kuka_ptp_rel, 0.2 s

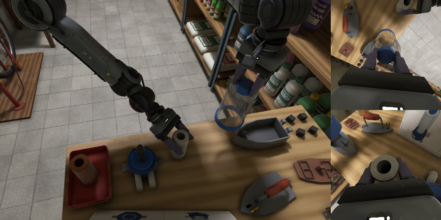R joints 9 7 -75 53 19 -1 -152, 370 76 91, 62 56 -56, 67 -74 0, 59. L joints -14 5 -7 121 11 -107 113, 343 235 318, 0 0 -100, -90 -43 0, 46. Torso joints 727. Base. Camera 670 -84 710, -58 17 -79, 23 97 4

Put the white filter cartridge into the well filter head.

R: PTP_REL {A1 -0.21, A2 2.44, A3 -0.26, A4 5.59, A5 0.03, A6 -3.17, A7 -0.57}
R: GRIP(49.0)
L: GRIP(36.4)
